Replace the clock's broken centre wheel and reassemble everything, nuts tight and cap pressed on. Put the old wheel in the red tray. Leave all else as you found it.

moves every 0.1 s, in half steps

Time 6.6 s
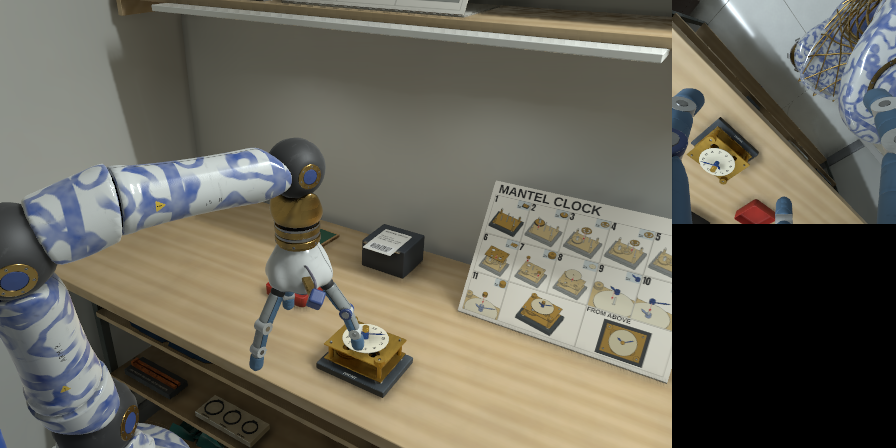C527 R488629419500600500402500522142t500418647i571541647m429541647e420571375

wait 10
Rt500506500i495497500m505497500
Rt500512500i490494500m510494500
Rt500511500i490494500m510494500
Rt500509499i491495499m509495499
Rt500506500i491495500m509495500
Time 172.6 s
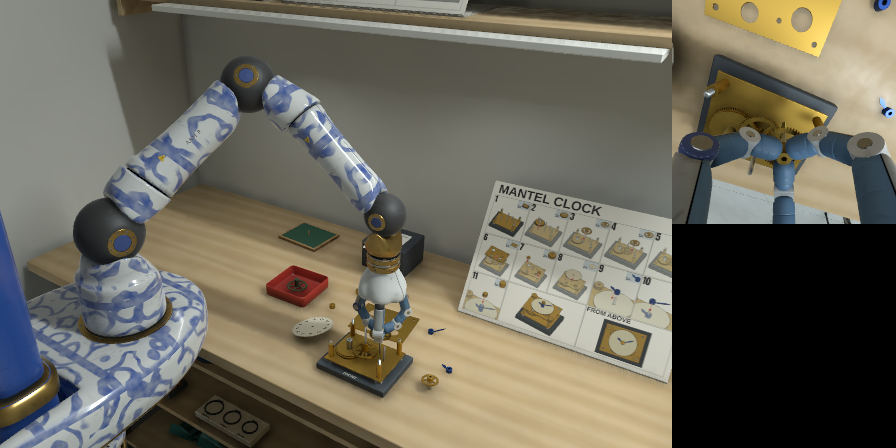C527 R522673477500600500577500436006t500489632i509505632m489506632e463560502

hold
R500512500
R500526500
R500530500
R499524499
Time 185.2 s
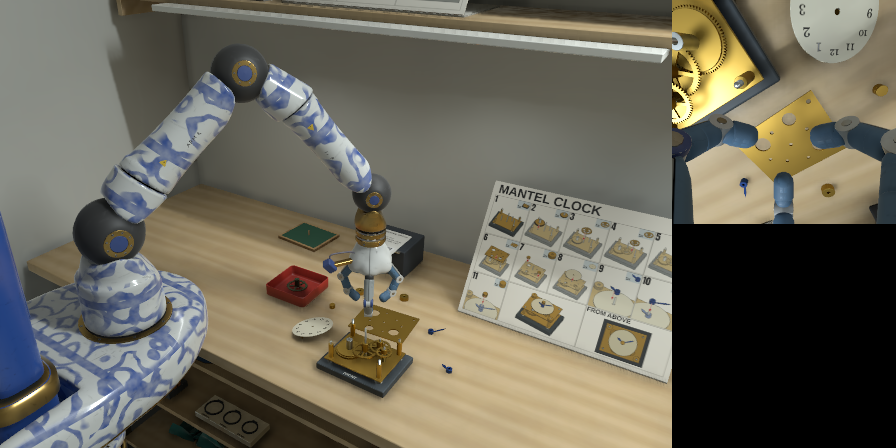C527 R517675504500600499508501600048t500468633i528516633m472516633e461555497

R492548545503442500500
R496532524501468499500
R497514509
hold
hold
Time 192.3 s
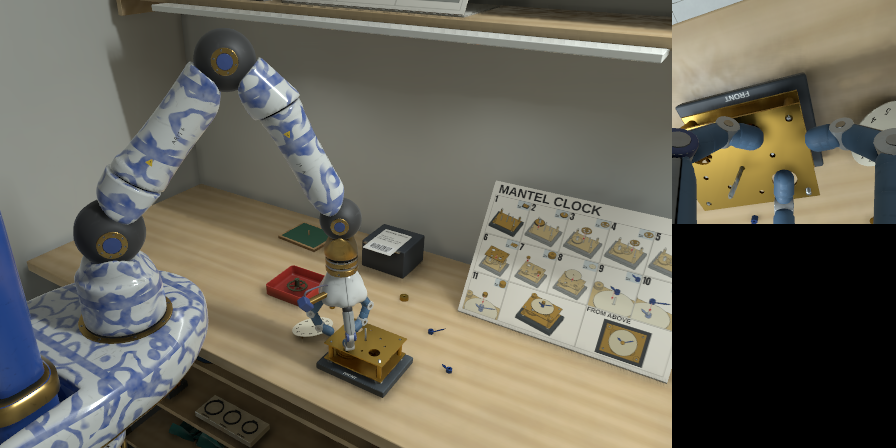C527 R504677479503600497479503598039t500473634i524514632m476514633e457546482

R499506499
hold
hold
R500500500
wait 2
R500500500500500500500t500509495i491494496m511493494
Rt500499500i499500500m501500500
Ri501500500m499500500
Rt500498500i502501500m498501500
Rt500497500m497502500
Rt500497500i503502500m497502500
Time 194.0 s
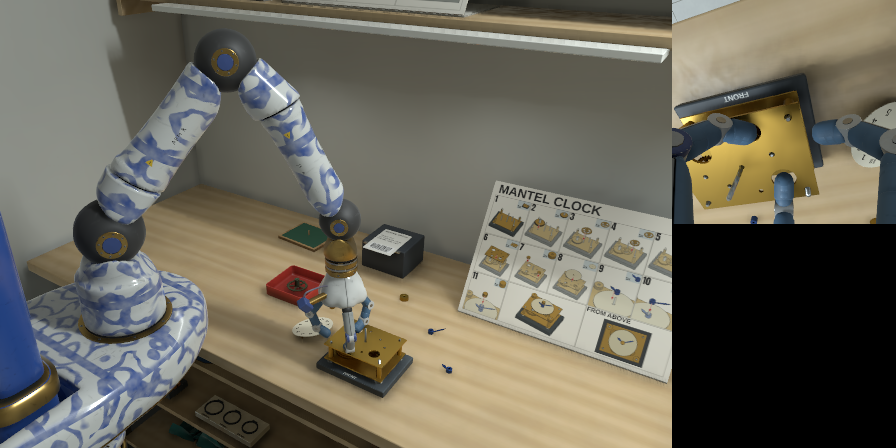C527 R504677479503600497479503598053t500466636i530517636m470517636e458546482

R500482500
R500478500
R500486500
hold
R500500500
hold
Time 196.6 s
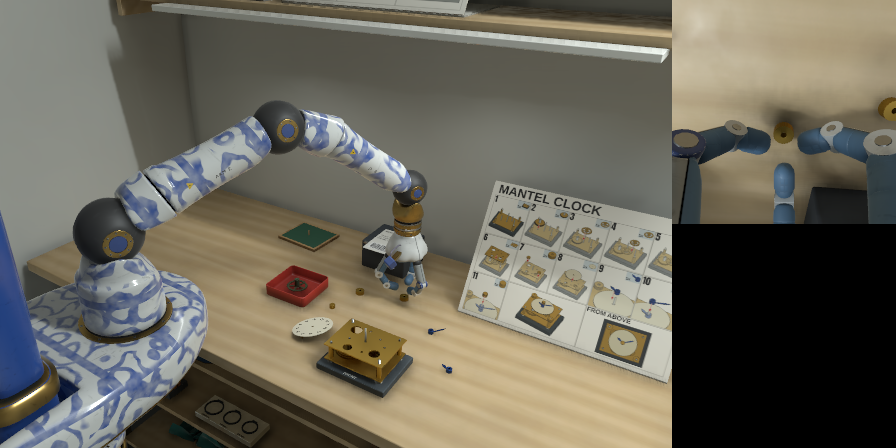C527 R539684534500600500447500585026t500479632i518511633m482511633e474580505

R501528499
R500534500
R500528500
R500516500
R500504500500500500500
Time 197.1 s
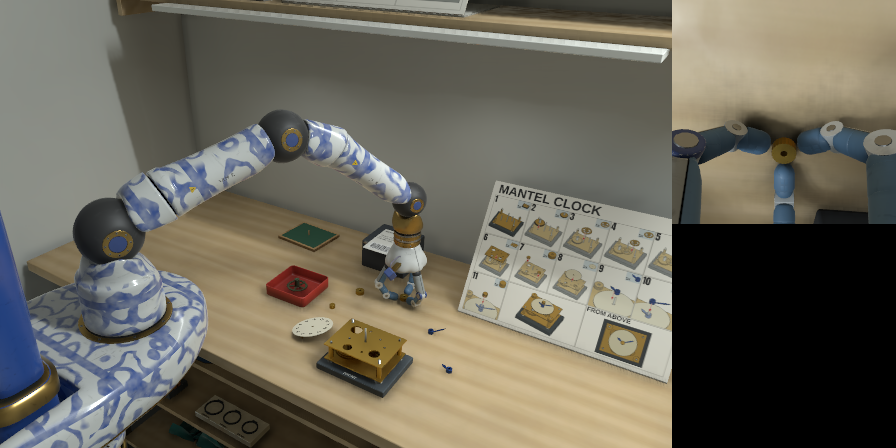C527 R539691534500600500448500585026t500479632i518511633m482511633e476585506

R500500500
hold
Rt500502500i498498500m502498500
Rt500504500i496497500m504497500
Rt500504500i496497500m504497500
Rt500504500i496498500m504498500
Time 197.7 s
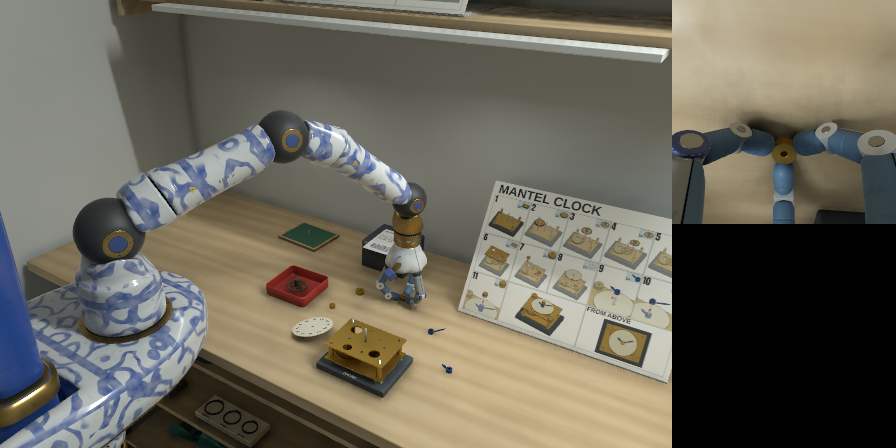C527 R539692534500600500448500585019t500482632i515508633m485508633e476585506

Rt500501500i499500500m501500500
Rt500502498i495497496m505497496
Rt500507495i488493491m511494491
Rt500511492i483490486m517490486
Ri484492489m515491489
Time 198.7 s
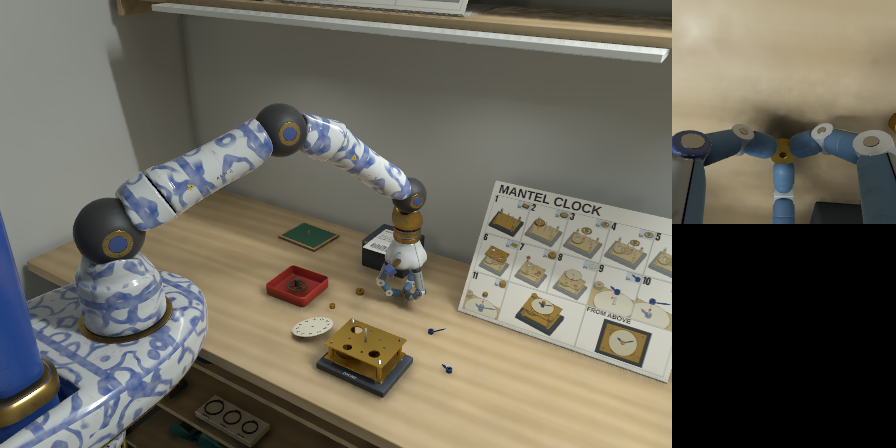C527 R538687531500600500446500584013t500485631i513506632m488507631e475581504

R482456435500492500500t500509494i486494490m513492490
R477456418499492501500e484434462
R475460411499490501500e483438458
R475464408500488503500e483444452
R475468405500488503500
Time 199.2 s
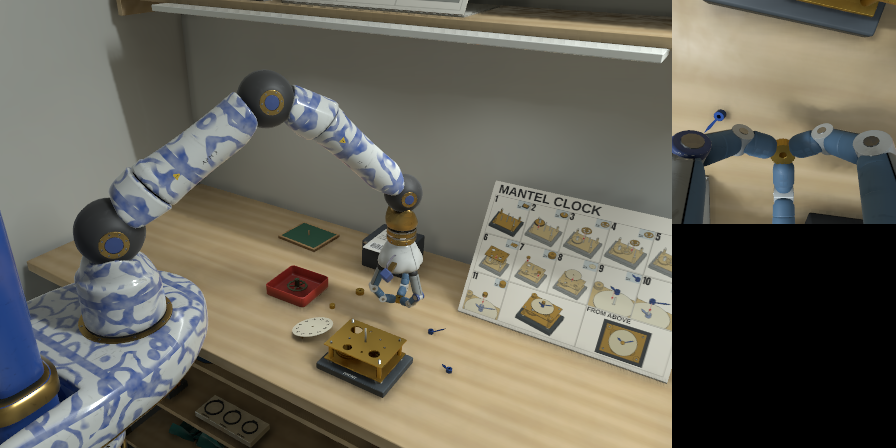C527 R533676508500600501439500579013t500485631i513506632m488507631e471564493

R474470404499490501500
R475472405499490501500
R475474405499488501500
R474478404499488501500
R474482401499488501500m512492491
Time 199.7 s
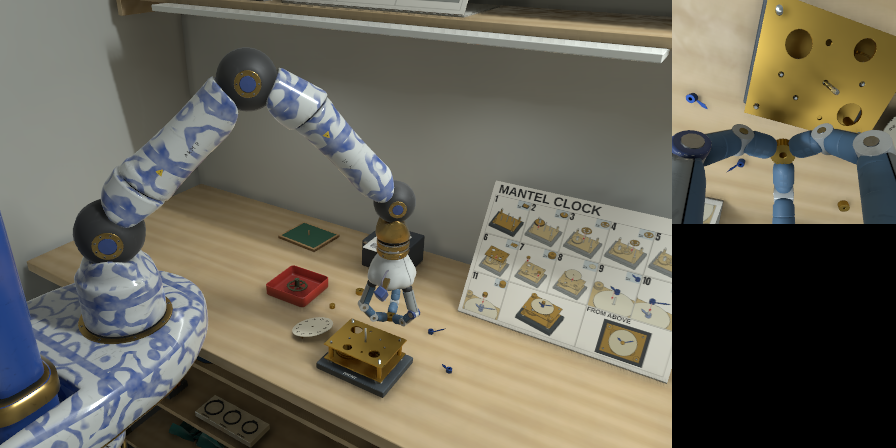C527 R526670482501600500431500572013t500485631i513506632m488507631e466553478

R474486401499488501500
R475496405499490501500
R477508415499490501500
R484520439
R490526465500496500500
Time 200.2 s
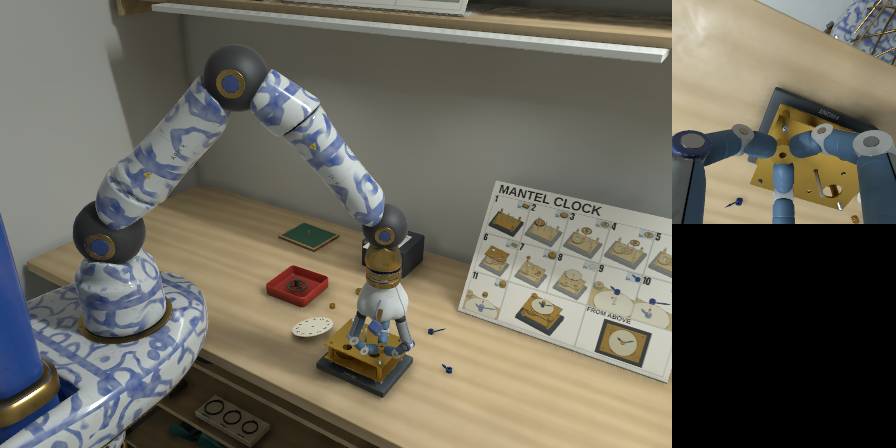C527 R521671461500600500425500566013t500485631i513506632m487507631e464549466

R496518487
R499506496
hold
hold
R500506503
R500514503
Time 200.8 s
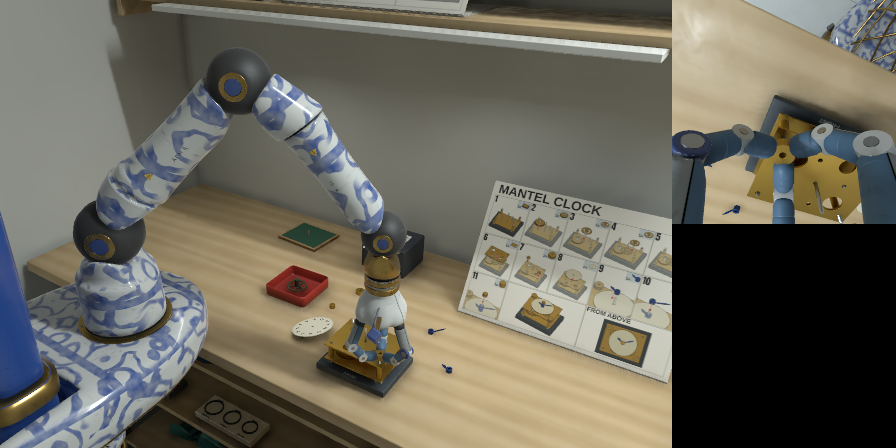C527 R520674460500600500424500566013t500485631i513506632m487507631e466550465

R499516501
R500512500
R500506500
hold
hold
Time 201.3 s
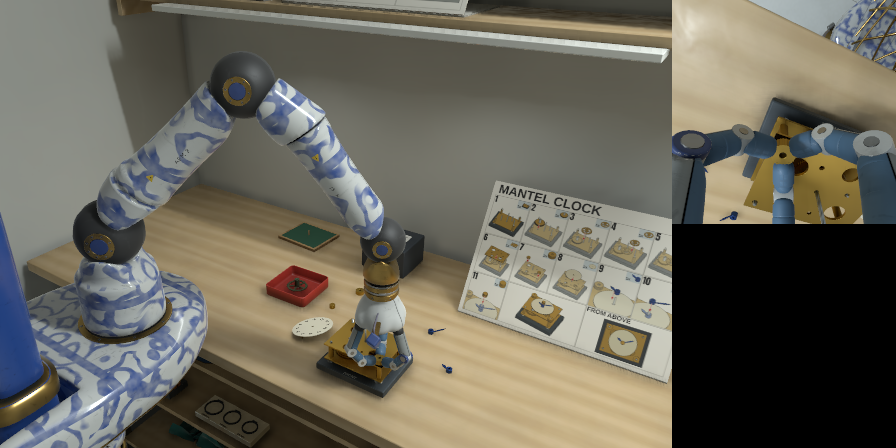C527 R520676460500600500425500566013t500485631i513506632m487507631e467551465

R500502500500550500500
R500502500500598500500e505506541
R500502500500618500500
R500502500500620500500
R500502500500620500500
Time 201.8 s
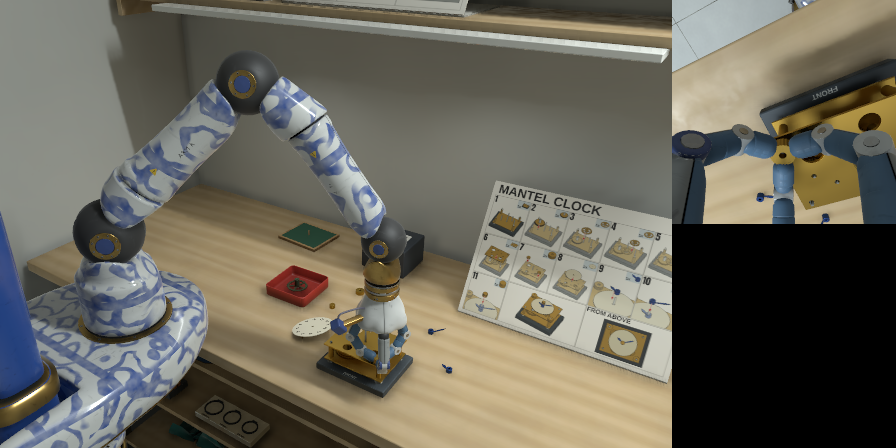C527 R520676460500600500494500600013t500485631i513506632m487507631e467553473

R500502500500620500500
R499502499500620500500
R497502500500620500500
R497502500500620500500e502516547
R497502500500620500500
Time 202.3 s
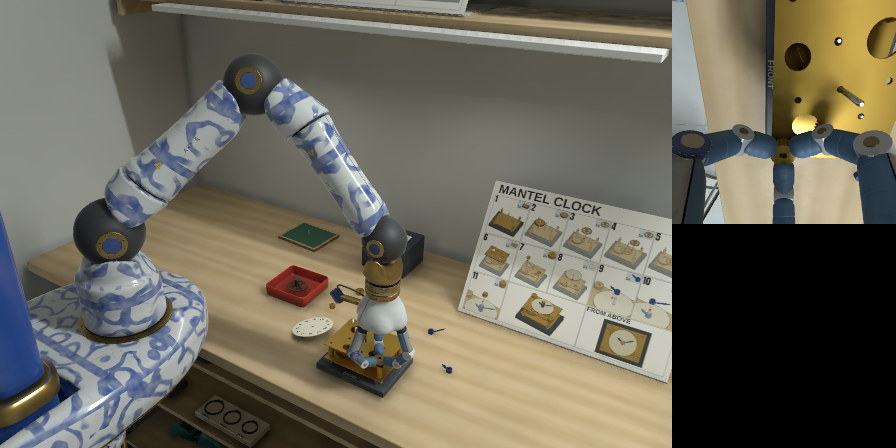C527 R521676460500600500592500540013t500485631i512507632m487507631e468556483

R497502500500618500500
R497502500500620500500
R497502500500622500500
R496502501499618499500e502526544
R496502501499620499500
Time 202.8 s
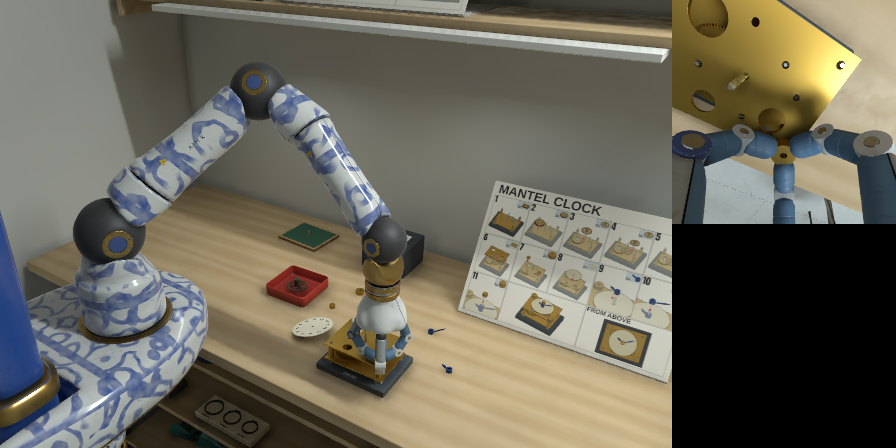C527 R521676460500600500583500445013t500485631i513507632m487507631e468561494

R496502501500618500500
R499502501500618500500t500508495i487494491m511490491
R497502503500620500500e502532538
R497502503501620499500
R497502503501620499500
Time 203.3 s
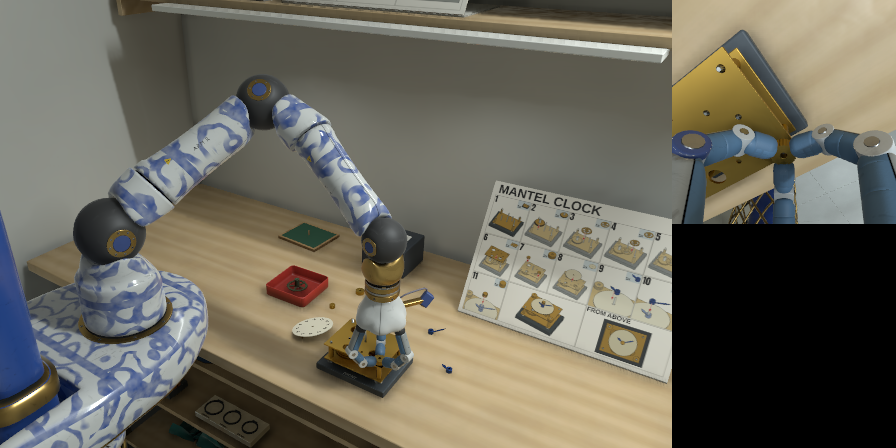C527 R521676460500600500478500402013t500485631i513507632m487507631e469568503

R497502503500620500500
R497502503500622500500e500536534
R499502501500618500500
R499502501500618500500
R499502501500618500500
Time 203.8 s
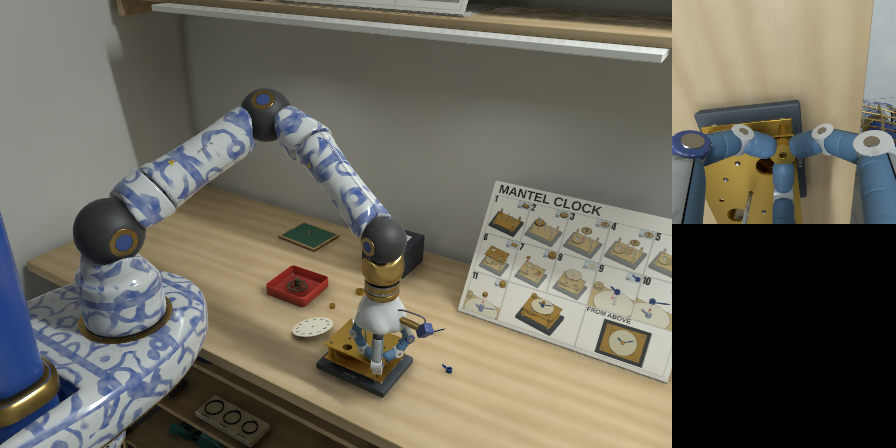C527 R520676460500600500403500477013t500485631i513506632m487507631e469576510

R500502503499614499500e499530524
R500502503500570500500
R499502501500524500500
hold
hold
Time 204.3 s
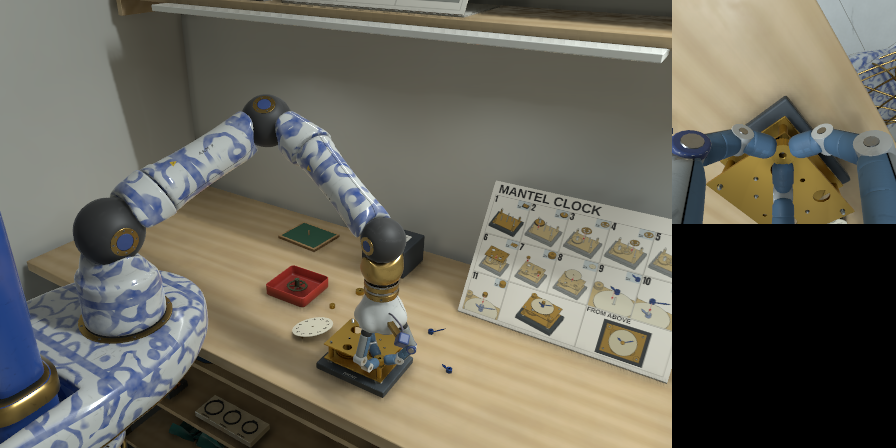C527 R520676460500600500402500519013t500484631i513506632m487506631e469580513

R500502503500498500500t500505498i493497496m506495496
R500502503500496500500t500501500i499500500m501500500
R499502501500492500500t500499500i501500500m499500500
R500502500500482500500t500498500i501501500m498501500
R500500500501444501500t500498500i502501500m498501500
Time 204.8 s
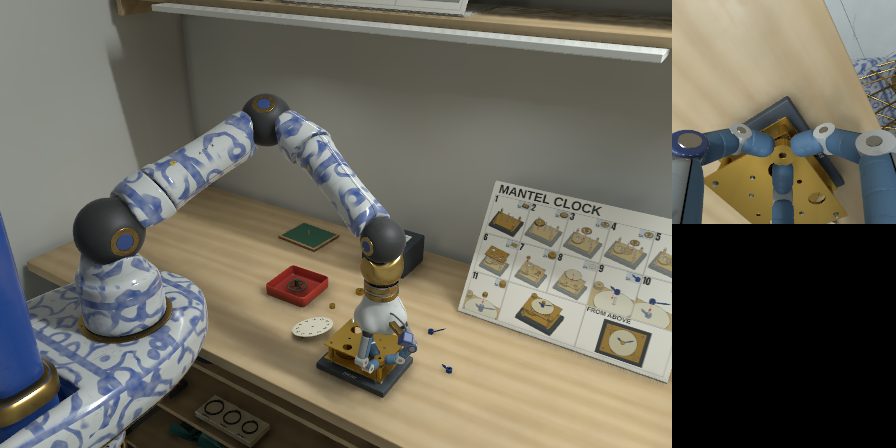C527 R520676460500600500401500511016t500483632i514507632m486507632e469579513

R501500501501406501500t500497500i502501500m498502500e500482486
R500500500500390500500i502501500
R499498501500386500500t500499500i502501500m498501500
R500498500500386500500
R501498499500386500500e500476480
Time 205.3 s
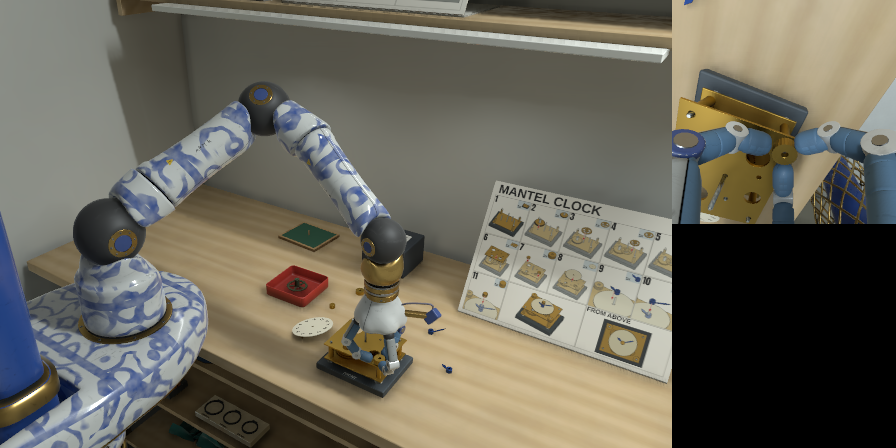C527 R520676460500600500443500418023t500480632i517509632m483509632e468572507

R500498500500384500500i501501500m499501500
R500500500499386501500
R500500500500388500500t500500501m499501501
R500498500500388500500
R500498500500386500500i500501500e498476470
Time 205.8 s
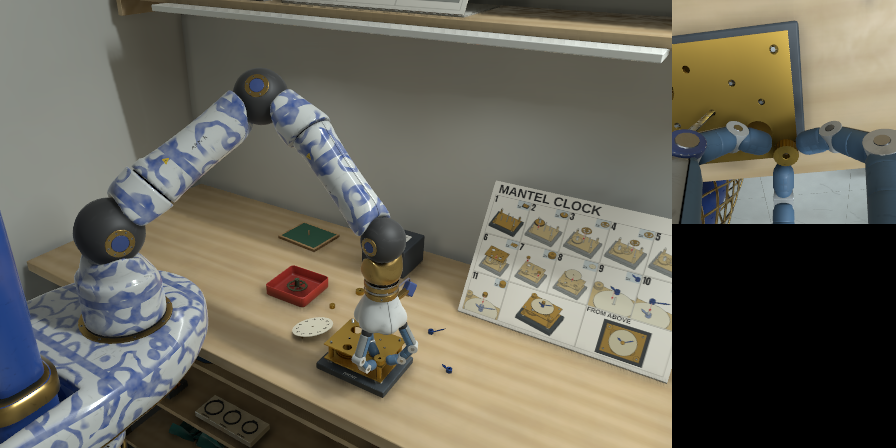C527 R520676460500600500545500411024t500480633i518510632m482510633e468565500

R500498500500386500500
R500498500499386501500
R501498499499388501500
R500500500501386501500
R500500500501386501500e498482465
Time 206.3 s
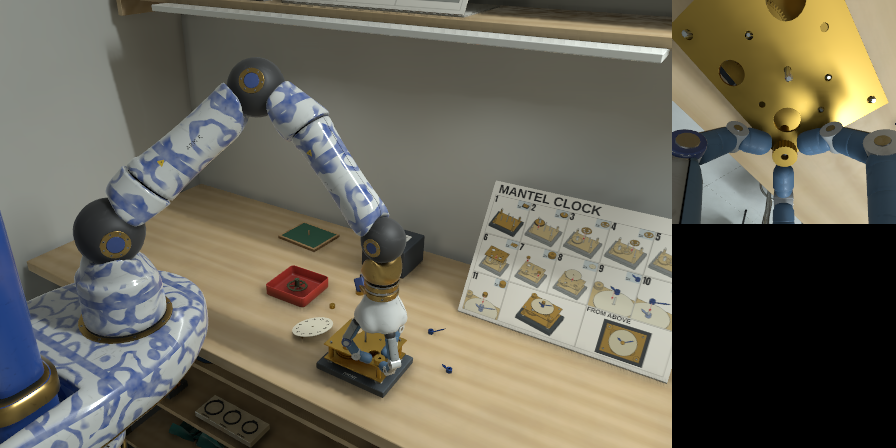C527 R520676460500600500600500497025t500480633i518510632m482510633e468558490

R500498500500386500500
R500498500499388501500
R500498500499386501500
R500500500500388500500
R500500500500386500500
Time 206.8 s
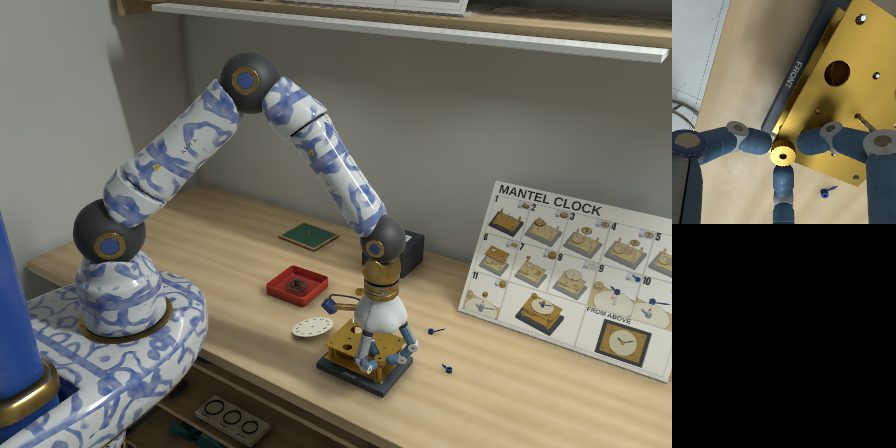C527 R520676460500600500560500580025t500480633i518510632m482510633e467554480

R500498500500386503500e500490466
R500498500499388501500
R500500500500386500500
R500500500501388501500
R500498500500394500500
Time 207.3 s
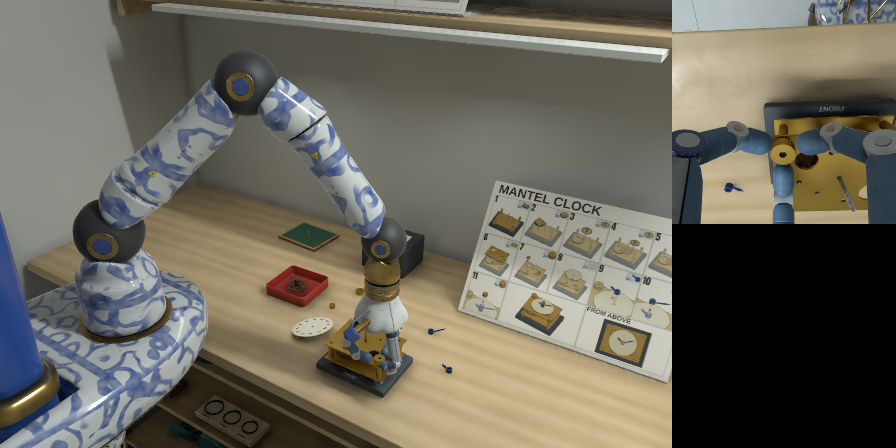C527 R520676460500600500459500591025t500480633i518510632m482510633e467552469

R500498500500434500500
R500498500500476500500
Re501502507
hold
hold
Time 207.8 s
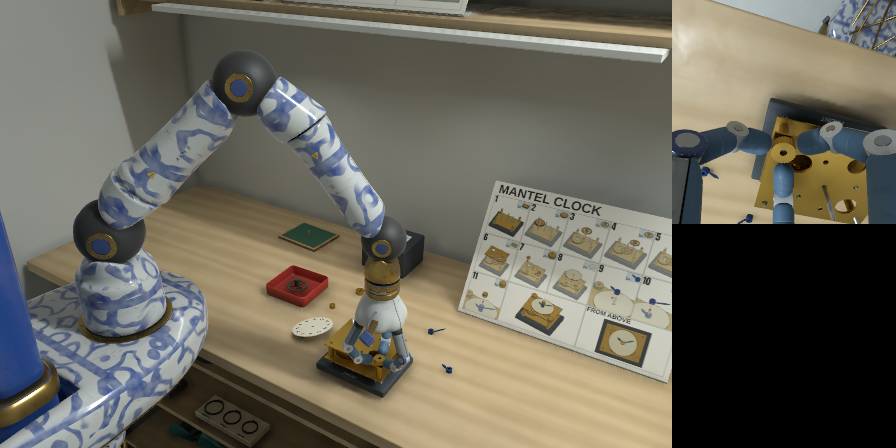C527 R520676460500600500434500575025t500480633i518510632m482510633e467551467

R500500500500504500500t500503500i498499500m503499500
R500500500500506500500t500505500i496497500m505498500
R500500500500508500500t500505500
R499500499500518500500i496497500m504498500
R497500500500556500500t500502497i496498497m504498497
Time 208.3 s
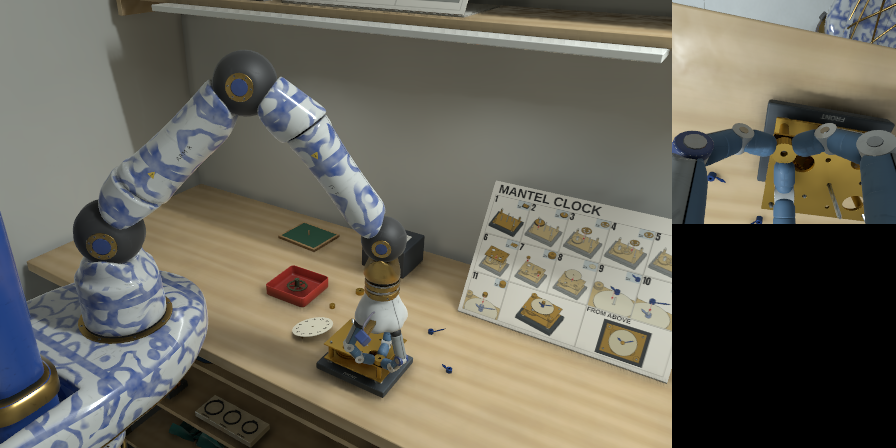C527 R520676460500600500440500580016t500484633i514508633m486508633e467552468

R499500501500596500500t500507494i490495492m510494491
R500500500500614500500t500511491i486492488m515491487
R500500500500616500500
R500498500500616500500t500511493
R499498501499616499500e500510545
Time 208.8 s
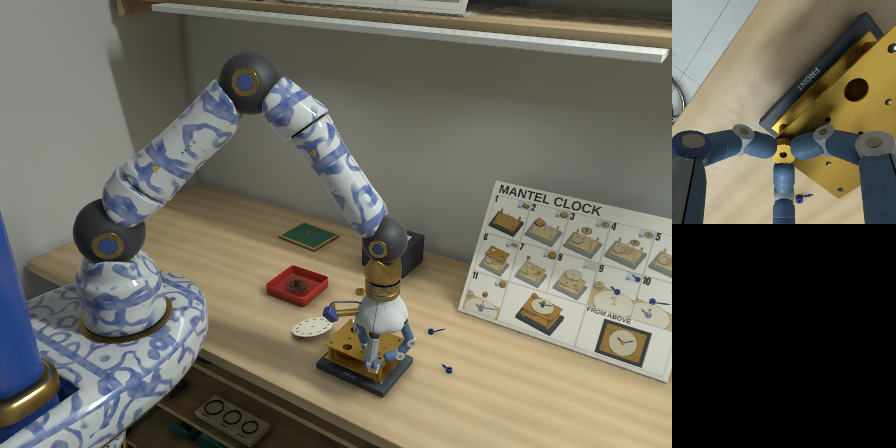C527 R521676460500600500545500589014t500485631i512508631m487507631e468553477

R497498500499616499500
R497498500501618499500
R499498501501614499500
R499498501500616500500e500520545
R499498501500618500500
